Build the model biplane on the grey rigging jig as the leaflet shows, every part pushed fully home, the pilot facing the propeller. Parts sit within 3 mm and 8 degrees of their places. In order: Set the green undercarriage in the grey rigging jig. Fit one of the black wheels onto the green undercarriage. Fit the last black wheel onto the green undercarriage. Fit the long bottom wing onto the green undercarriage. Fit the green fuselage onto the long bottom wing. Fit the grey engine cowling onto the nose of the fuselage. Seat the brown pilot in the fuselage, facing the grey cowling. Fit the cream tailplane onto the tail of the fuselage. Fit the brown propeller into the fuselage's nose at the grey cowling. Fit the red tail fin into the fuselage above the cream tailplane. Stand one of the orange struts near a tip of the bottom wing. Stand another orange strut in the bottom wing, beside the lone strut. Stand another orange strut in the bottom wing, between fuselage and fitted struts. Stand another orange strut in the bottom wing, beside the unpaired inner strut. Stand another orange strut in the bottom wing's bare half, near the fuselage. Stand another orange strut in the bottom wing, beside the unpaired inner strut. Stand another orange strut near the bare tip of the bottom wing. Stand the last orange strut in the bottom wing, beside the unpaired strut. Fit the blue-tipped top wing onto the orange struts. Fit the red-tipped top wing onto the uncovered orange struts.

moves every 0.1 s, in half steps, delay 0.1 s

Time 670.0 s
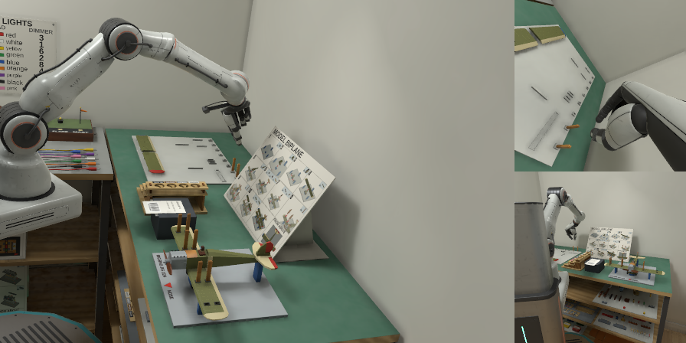C522 R506664719536591520470491595005t522548677i522585678m509562605r486557594l469556585e417571623

R501552501
R499534499
R497516497
hold
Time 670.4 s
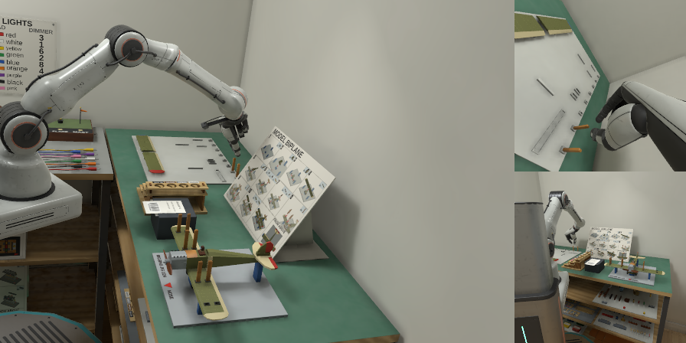C522 R506674720537590522469490594005t522548677i522585678m509562605r486557594l469556585e419574624

hold
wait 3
R500498497
hold
hold
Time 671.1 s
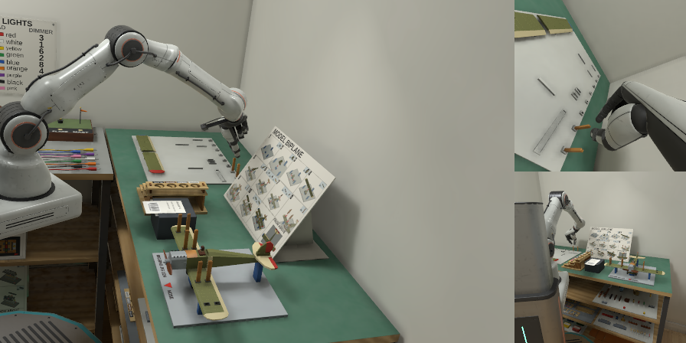C522 R507674720537590522469490594005t522548677i522585678m509562605r486557594l469556585e419574624

hold
R499510501
R499524501500498500500
R499534501
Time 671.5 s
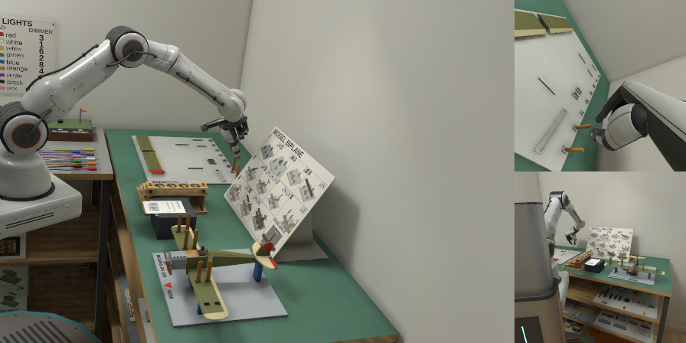C522 R507677720537590522468490594005t522548677i522585678m509562605r486557594l469556585e420575625

R499530499
R499524499
R497518497
R499508499
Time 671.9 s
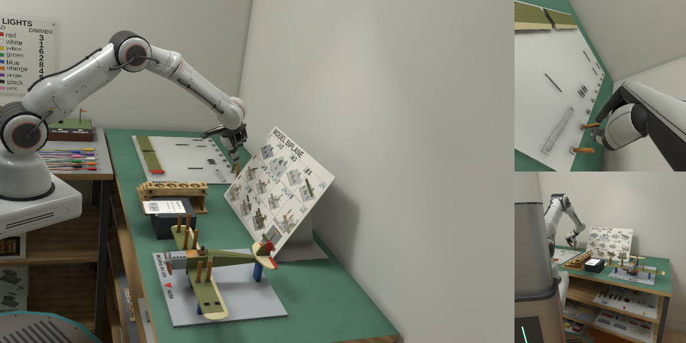C522 R507683720536590522468490594005t522548677i522585678m509562605r486557594l469556585e422578626

hold
hold
Rt500503500i500496500
Rt500505500i501494500
Ri501494500
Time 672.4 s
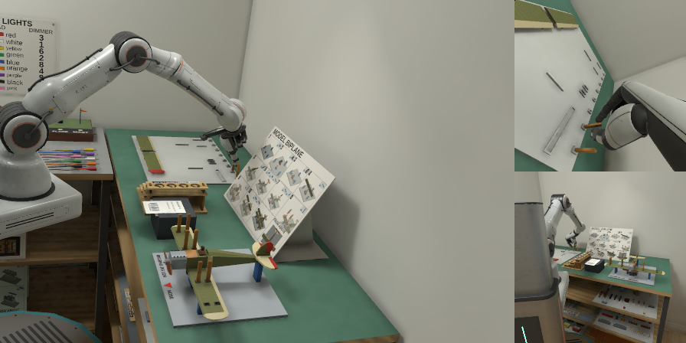C522 R507683720537590522468490594000t522550677i523582679m509562605r486557594l469556585e422578626

Rt500505500i501494500
Rt500504500i501494500
Rt499504500
Rt500504499i500495498r500500499l501500499
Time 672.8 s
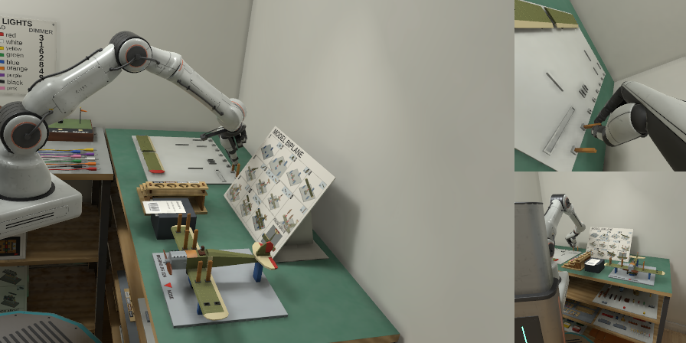C522 R507683720537590522468490594000t521554677i524577679m509562605r486557594l469556585e422578626

Rt501510496i501489495m500499496r500500496l501500497
Rt502517494i503483493l501500496
Rt502517494i503483493m500500495r500500496l501501496
Rm500500495r500500496l501501496
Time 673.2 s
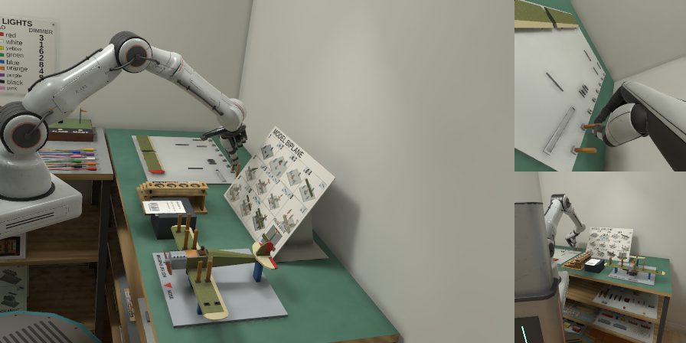C522 R507683720537590522468490594000t521555676i523576678m509562601r486557590l470556581e422578626

Rm500500496r500500496
Ri503483494m500500496r500501496l500501497
Rm500500496r500501496l500501497
Rm500500496r499501496l500501497
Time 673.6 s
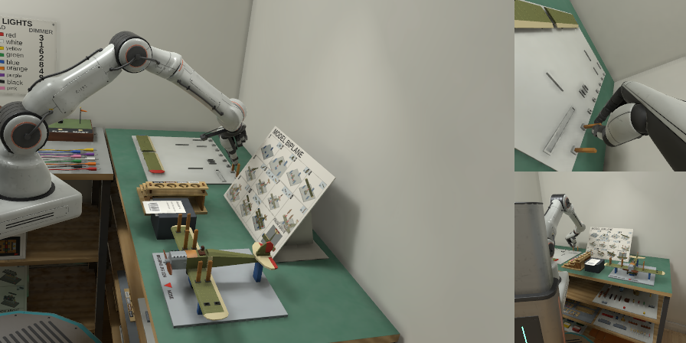C522 R507683720537590522468490594000t521555676i523576678m509562595r486558585l470558576e422578626

R499496499m500500496r499501496l500501497
R499486499
R499472499m500501497r500502498l500501498
R499450499
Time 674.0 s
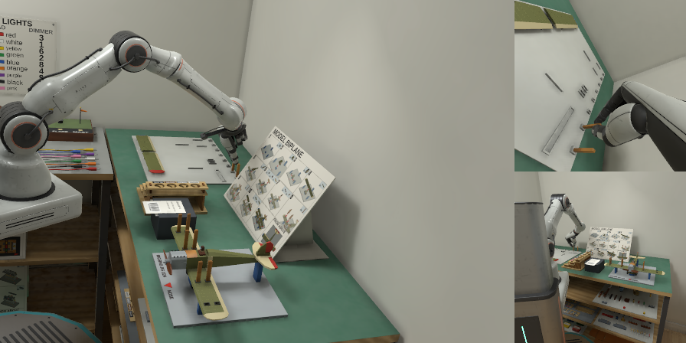C522 R507680720537590522468490594000t521555676i523575678m509562591r486559581l469559573e421577625

R499432499
R500412497m500501499r499502498
R499400493499502501500
R499398473496508507500
